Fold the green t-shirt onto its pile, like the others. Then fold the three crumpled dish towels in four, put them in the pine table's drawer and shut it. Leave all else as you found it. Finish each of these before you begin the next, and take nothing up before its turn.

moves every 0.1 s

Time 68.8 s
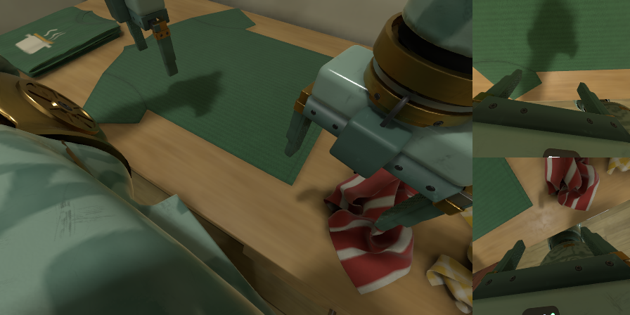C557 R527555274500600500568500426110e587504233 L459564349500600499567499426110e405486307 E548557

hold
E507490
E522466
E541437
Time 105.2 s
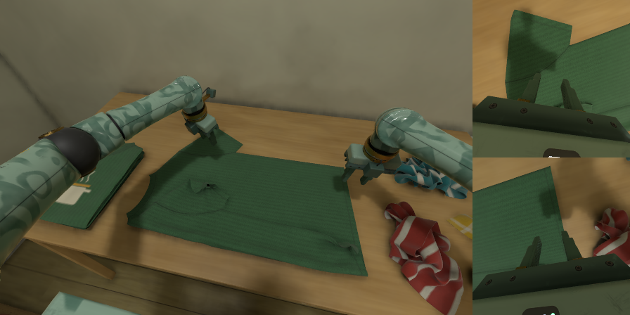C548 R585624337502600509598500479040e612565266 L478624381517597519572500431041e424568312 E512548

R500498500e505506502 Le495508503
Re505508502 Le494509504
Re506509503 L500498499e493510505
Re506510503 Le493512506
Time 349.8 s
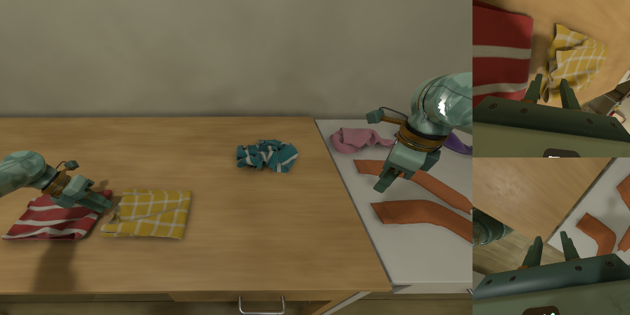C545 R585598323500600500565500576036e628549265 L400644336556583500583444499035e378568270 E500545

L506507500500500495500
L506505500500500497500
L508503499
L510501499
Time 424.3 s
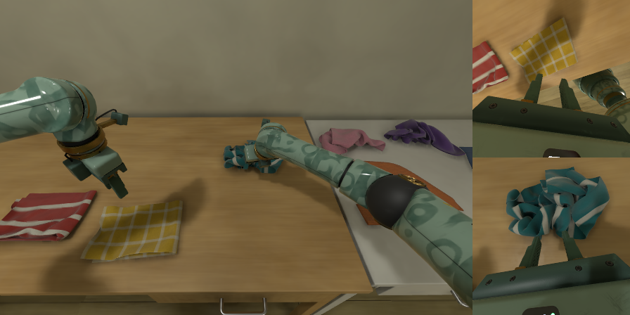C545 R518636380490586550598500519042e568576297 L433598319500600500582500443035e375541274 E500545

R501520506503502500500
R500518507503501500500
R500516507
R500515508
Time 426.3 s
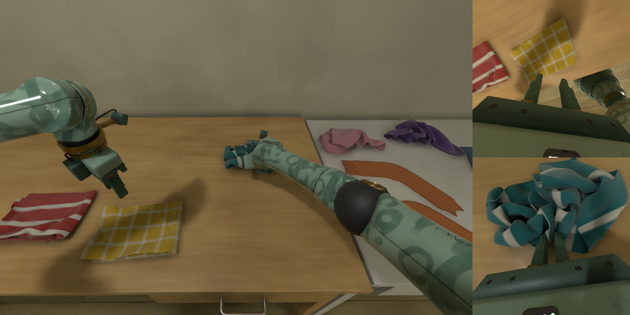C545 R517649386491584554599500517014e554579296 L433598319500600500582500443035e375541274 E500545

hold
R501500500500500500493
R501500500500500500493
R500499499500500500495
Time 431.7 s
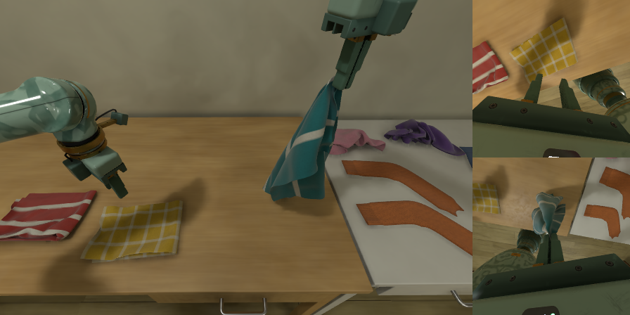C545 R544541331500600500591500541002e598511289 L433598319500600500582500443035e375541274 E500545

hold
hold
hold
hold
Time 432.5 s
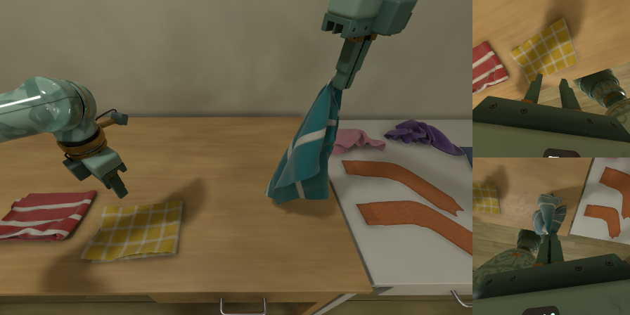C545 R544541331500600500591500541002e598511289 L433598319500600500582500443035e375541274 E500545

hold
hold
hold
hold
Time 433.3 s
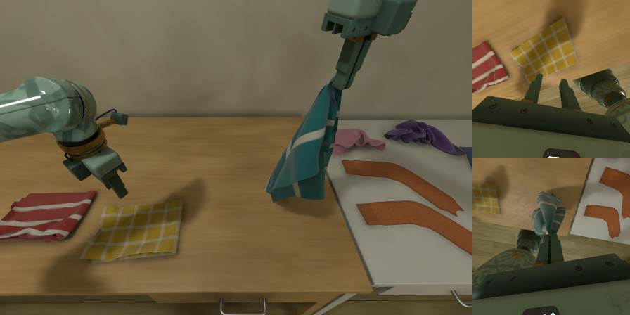C545 R544541331500600500591500541002e598511289 L433598319500600500582500443035e375541274 E500545

hold
hold
hold
hold
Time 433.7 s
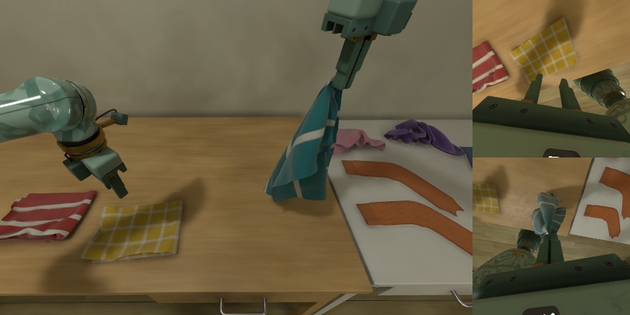C545 R544541331500600500591500541002e598511289 L433598319500600500582500443035e375541274 E500545

R498512499
R497524498
R497530498501500501500
R498530499502500501500
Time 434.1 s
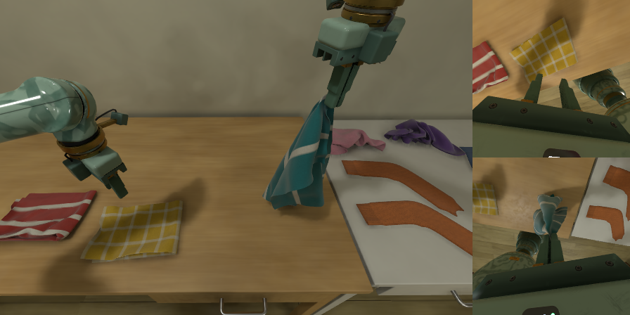C545 R543550331500600501591500541002e600516290 L433598319500600500582500443035e375541274 E500545

R499531499502500501500
R500531500502500501500
R502533507503500502500
R504534515504500502500e505533503
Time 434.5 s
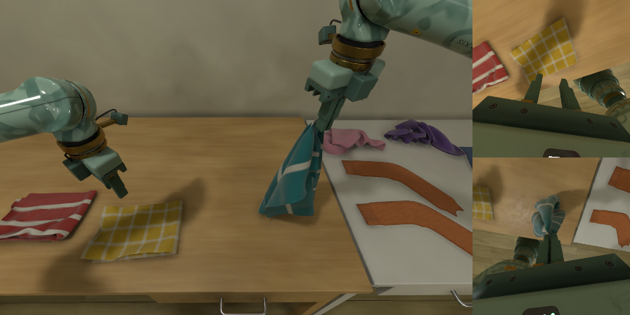C545 R543565333498600505591500541002e603527292 L433598319500600500582500443035e375541274 E500545

R506534522505501502500
R508535528507502503500
R508535531507502503500
R509534532507501503500
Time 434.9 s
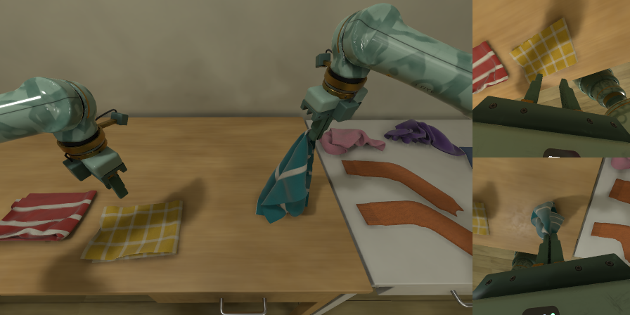C545 R546579343495599512592500539002e604541292 L433598319500600500582500443035e375541274 E500545

R509534534507501502500
R509535536508502502500
R509535536508502503500
R510534536508501503500
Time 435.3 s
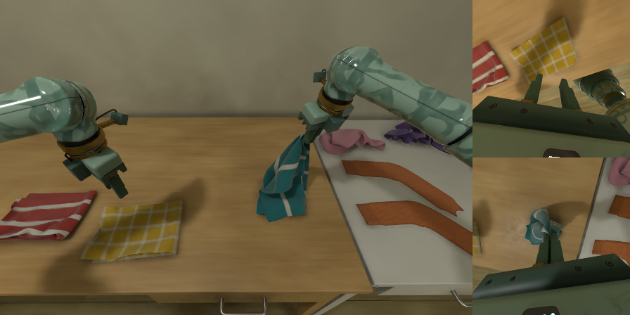C545 R550596360491597522593501537002e601553293 L433598319500600500582500443035e375541274 E500545

R510535536509501503500
R510536535509502503500
R510536535509502502500
R509536535509502502500
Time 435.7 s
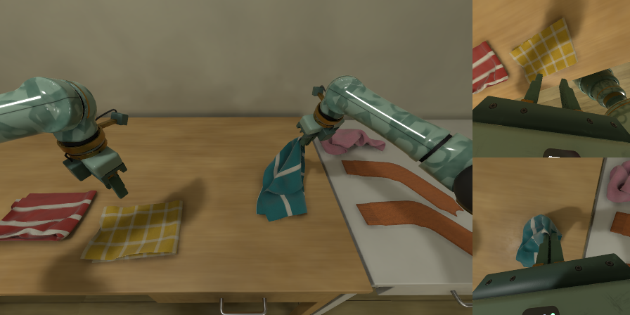C545 R554611375488594533594500535002e596563293 L433598319500600500582500443035e375541274 E500545

R509536535509502503500
R509534532508501503500
R506521520506501501500
hold
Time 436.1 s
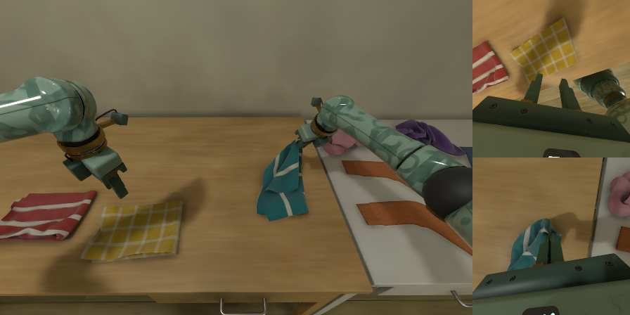C545 R557623386486590541594500534002e589569294 L433598319500600500582500443035e375541274 E500545

R501499501
hold
hold
hold
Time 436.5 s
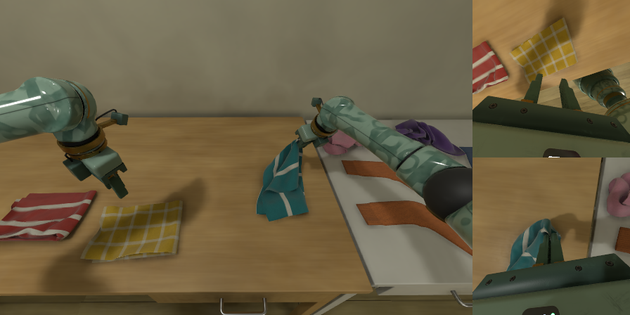C545 R557623386486590542594500533002e589569295 L433598319500600500582500443035e375541274 E500545

hold
R500504501500500500515 L504500500500502500500
R500509503500500500528 L508502501500503500500
R500509503 L510503501500504500500
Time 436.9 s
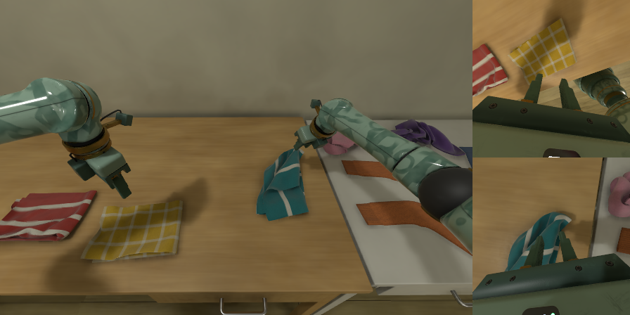C545 R557625387486590541594500533030e587569295 L435598320500600500580500440035e376542276 E500545

R500505502500500500506 L511504501500504500500
R501502500 L513504501500504500500
R502499499 L515504502500504500497
R504492496499498500500 L516505503500505499500
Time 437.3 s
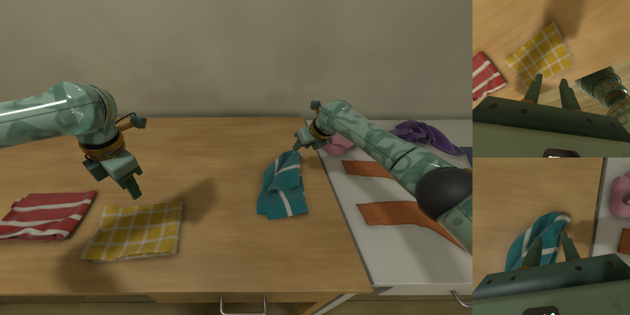C545 R558626387485590541594500534036e586570295 L441600320500600500576500435035e379543280 E500545

R505484492497496499500 L517506503501505499500
R507473486495494498500 L519507502501506500500
R509467482493492497500 L520508502500506500500
R510467478493490497500 L522509503500506500500
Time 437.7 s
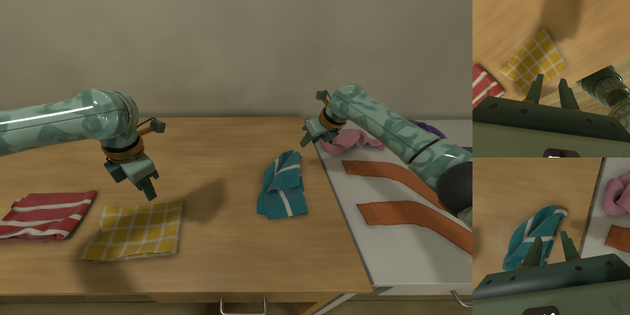C545 R561614381485593533590499543036e592566294 L449604322500600500570500429032e385545285 E500545

R511471477493490497500 L523509504500506500500
R511479476493491497500 L525511503500507500500
R511484475493491497500 L527512504501507500500
R511488474494490496500 L529513504501508500500
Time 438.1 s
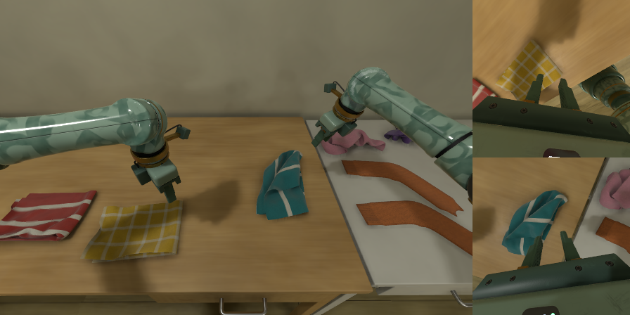C545 R566606371486596523584500555036e600561292 L460609323500600500563500422032e393548292 E500545

R511488473494490496500 L530513504500508500500
R512489470494491496500 L531514504500508500500
R512489469494491497500 L533515505501509499500
R513491467494490496500 L535517505501509499500
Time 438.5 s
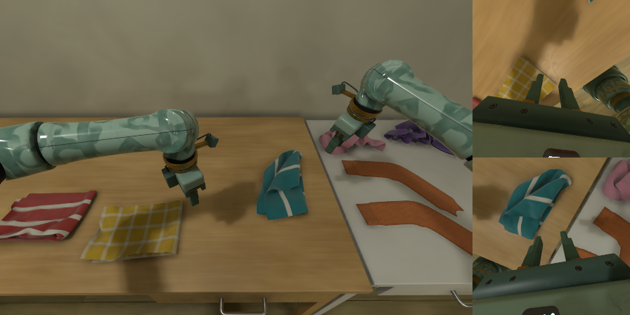C545 R571602358488598514575499566036e608559287 L474615325500600500552500415032e404553298 E500545

R513491466495489496500 L536517505500509500500
R513492464495489496500 L537518505500510500500
R514494463495490496500 L539519506501510500500
R515495461495489495500 L541520506501510499500
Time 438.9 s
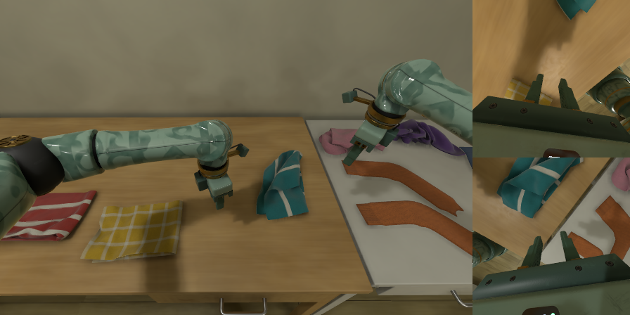C545 R576599343493600507564499577036e616556279 L490623328499600499540500408032e420559302 E500545

R515496459495489495500 L542521507501511499500
R515497458495489495500 L544522507501511500500
R515498459495489495500 L542520506501510500500
R509499473497493497500 L527512503501507499500
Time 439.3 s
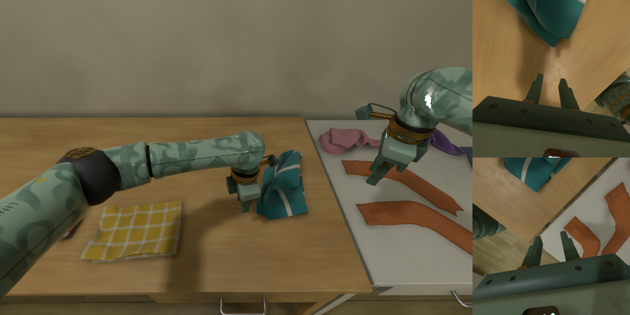C545 R582597327500600501551499586036e624552270 L507632330499600499525499403032e439565303 E500545

R503500489 L509504501
hold
hold
hold
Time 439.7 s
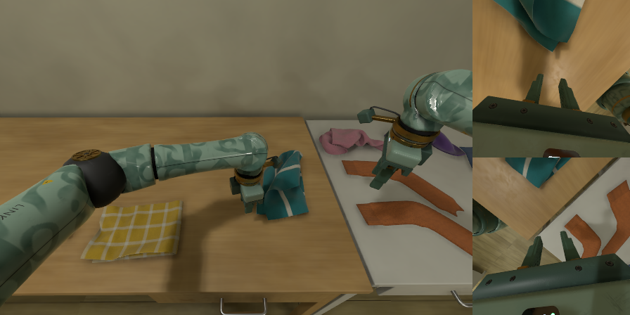C545 R583598326500600500551500586036e626552268 L508633330500600500524500403032e442566302 E500545

hold
hold
R501499499 L501499500
L501499500
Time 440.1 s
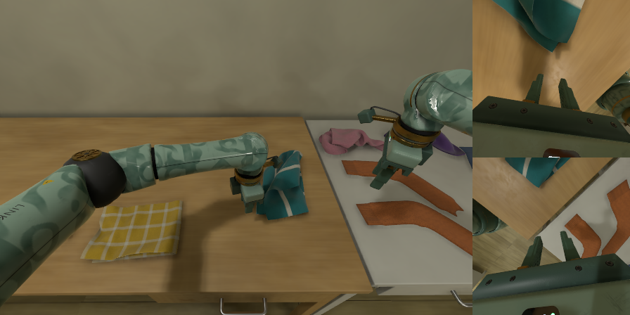C545 R583598326500600500551500586036e626552268 L509633330500600500524500403032e442566302 E500545

hold
hold
R499500500
B500497500
B499488500
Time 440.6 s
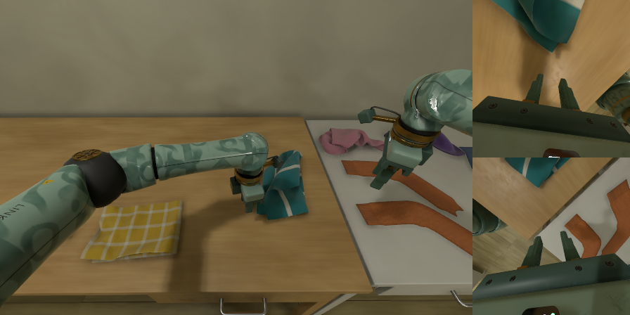C545 R583598326500600500551500586036e626552268 L509632330501600500524500403032e442566302 E500545

B499476500
B499467499
B498462499
B498463500
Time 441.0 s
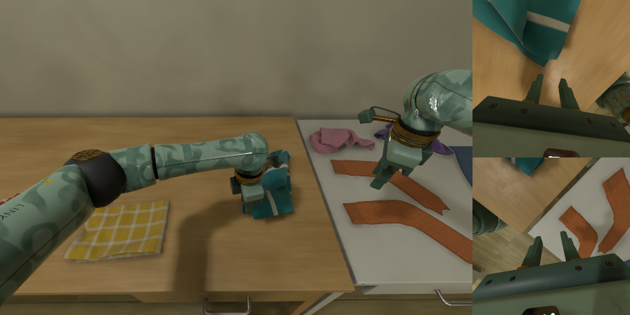C545 R583598326500600500551500586036e625552268 L508633330500600500524500403032e442566302 E500545

B499469500
B499479499
B499490500
hold
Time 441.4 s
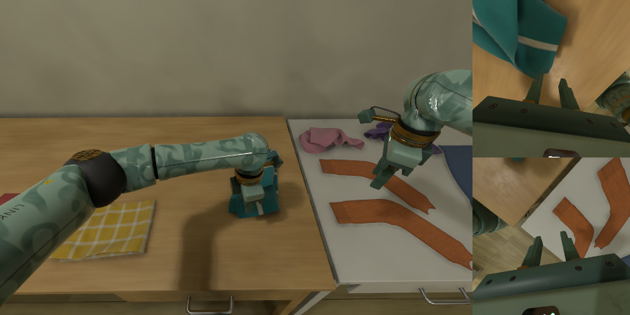C545 R583598326500600500551500586036e625552268 L508633330500600500524500403032e441566302 E500545

hold
hold
hold
L499513500501504500497
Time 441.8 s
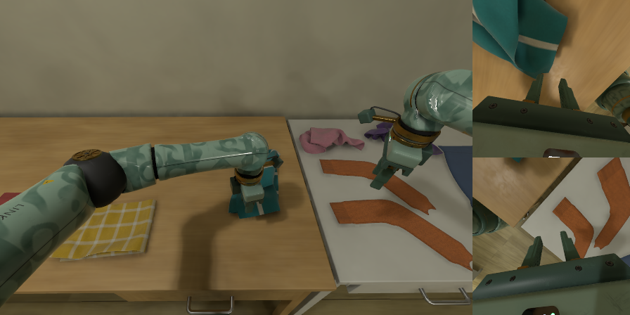C545 R583598326500600500551500586036e626552268 L508632330500600500524500403032e442566302 E500545

L497526501502507501496
L497531501502508501500
L499527500502507501500
L499522500501506500500
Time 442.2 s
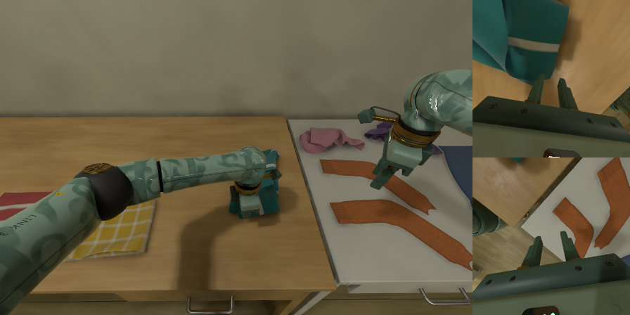C545 R583598326500600500551500586036e626552268 L508643331499600502515502401028e444573300 E500545

L499518500501504500500
L499516500501503500500
L500513500
L500510499500501500500
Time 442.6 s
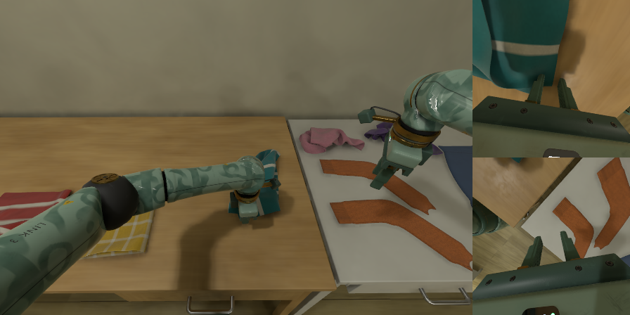C545 R583598326500600500551500586036e626552268 L508651331499600503509503400028e445576298 E500545

L500507499
L499505499
hold
hold
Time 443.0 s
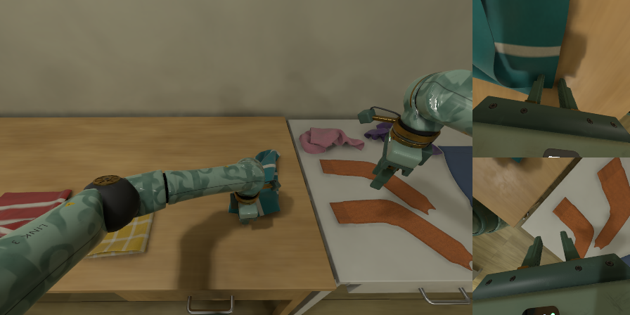C545 R583598326500600500551500586036e626552268 L508652332499600504508504400028e446577298 E500545

L499505500499500500494
L499505501499500500489
hold
L499505502499500500484
L499505502500500500500
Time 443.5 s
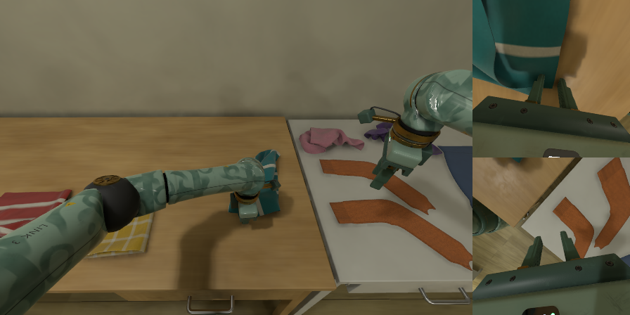C545 R583598326500600500551500586036e626552268 L508652332499600505508505400027e446577298 E500545

L499505503500500500481
L499506501500500500500
L499506500500500500495
L499505501
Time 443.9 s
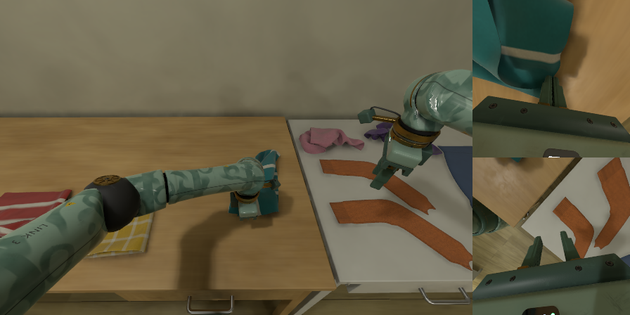C545 R583598326500600500551500586036e626552268 L508652333500600507508507401001e446577298 E500545

L499505501
hold
hold
hold
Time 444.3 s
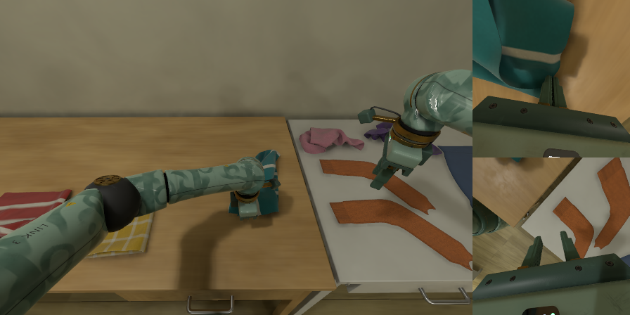C545 R583598326500600500551500586036e626552268 L508652334500600506508506401001e446577298 E500545

L497493500499500500500
L496480499498500500500
L496471500497501500500
L496469498496501500500
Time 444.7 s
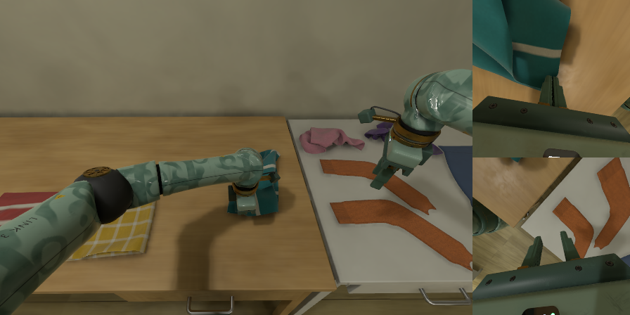C545 R583598326500600500551500586036e626552268 L506643333500600503507503400001e443574299 E500545

L497469498
L497471498497500500500
L498482498
hold
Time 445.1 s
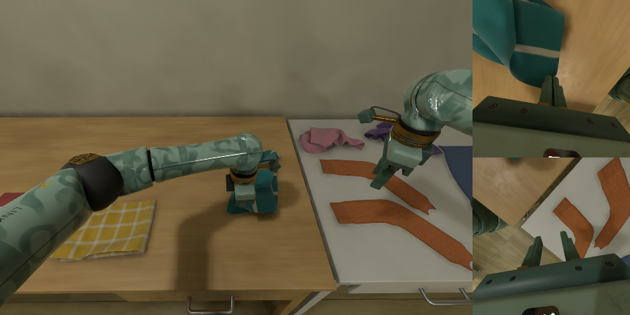C545 R583598326500600500551500586036e626552268 L505634332500600500507500400001e440568302 E500545

hold
L500499500
hold
hold
L499500500
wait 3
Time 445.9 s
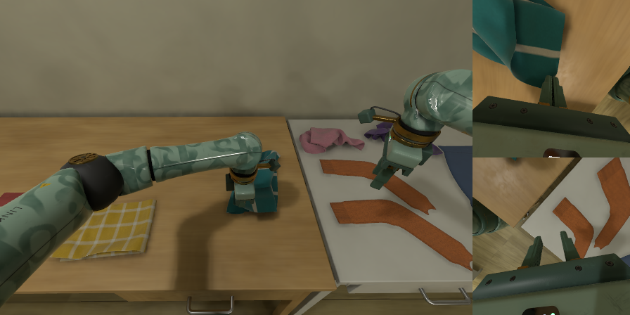C545 R583598326500600500551500586036e626552268 L505634333499600500507500400001e440568302 E500545

L495479500500501500500
L492458501
L490449501500501499500
L489450501
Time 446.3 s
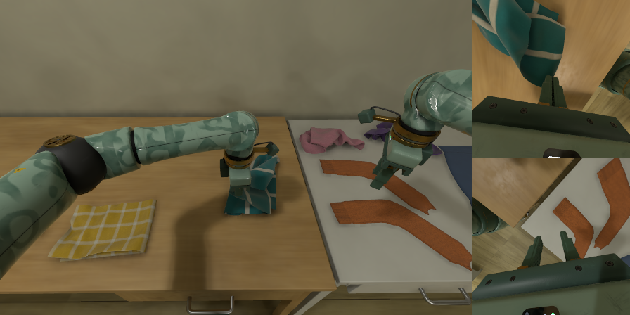C545 R583598326500600500551500586036e626552268 L502618333500600501505501400001e435560304 E500545

L489450501499502500500
L489451501
L488452501
L487452500500501501500
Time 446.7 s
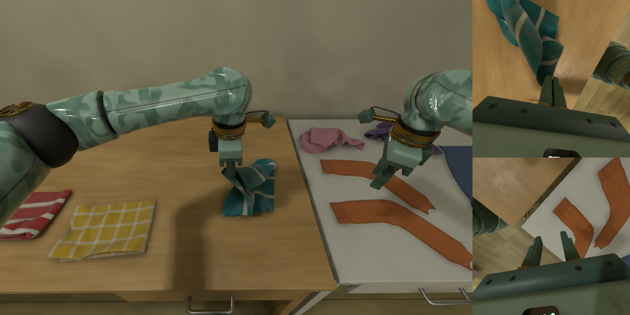C545 R583598326500600500551500586036e626552268 L497598334500600500504500400001e430547306 E500545

L486451500
L486451501499502500500
L485451501
L484451501
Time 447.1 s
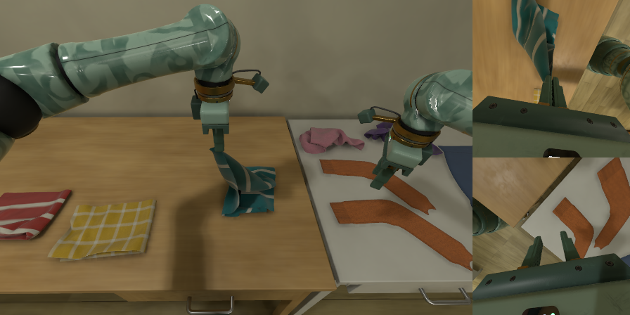C545 R583598326500600500551500586036e626552268 L490577334500600500502500400001e425533305 E500545

L483452501500501500500
L483454501500502500500
L483458501
L483463500
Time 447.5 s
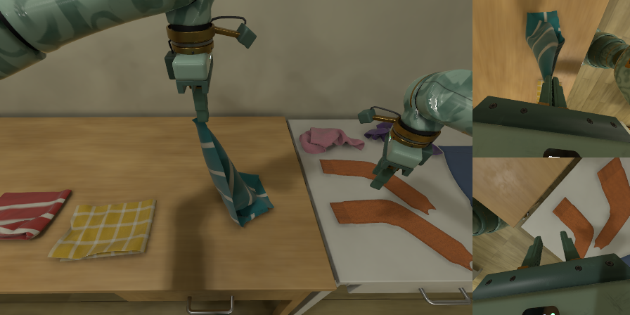C545 R583598326500600500551500586036e626552268 L483559335500600500500500400001e421520302 E500545

L484467500
L485470499
L486473499
L486475499
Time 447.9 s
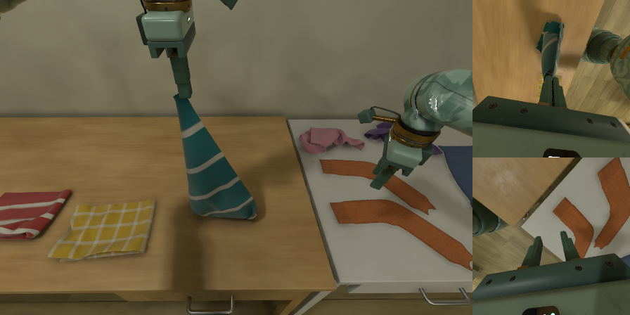C545 R583598326500600500551500586036e626552268 L477546335500600500500500400001e418512298 E500545

L487478499
L488482500
L492489500
hold
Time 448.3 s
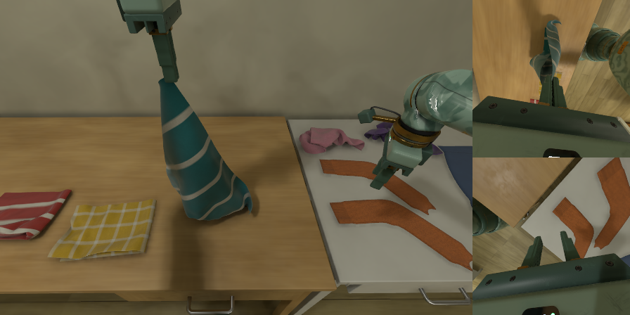C545 R583598326500600500551500586036e626552268 L473540335500600500500500400001e416507296 E500545

hold
hold
hold
hold
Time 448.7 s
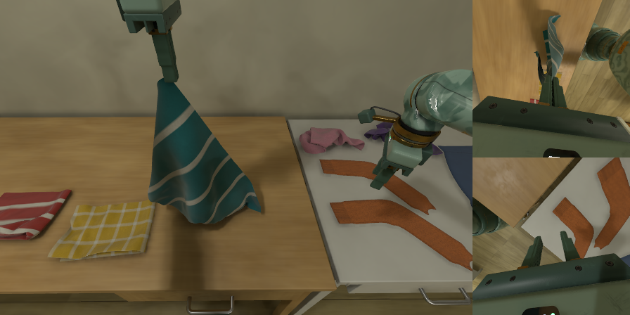C545 R583598326500600500551500586036e626552268 L473540335500600500500500400001e416507296 E500545

hold
hold
hold
hold
